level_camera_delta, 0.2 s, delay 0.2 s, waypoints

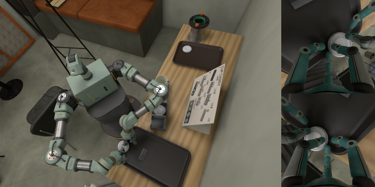R -294 1094 89, 18 92 35, -46 39 -80, 20, tips 0 -18 146, 16 9 146, -16 7 146. L -256 1094 170, -17 92 -35, -37 -39 -84, 19, tips 0 18 146, 15 -9 146, -16 -7 146. Base. Camera 1130, -13 89 44, 99 15 0

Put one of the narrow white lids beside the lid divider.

R490490485500501499501t500500500i500500500m499490498 L500490515498497496522t500512500i511494500m487502499 B500501499
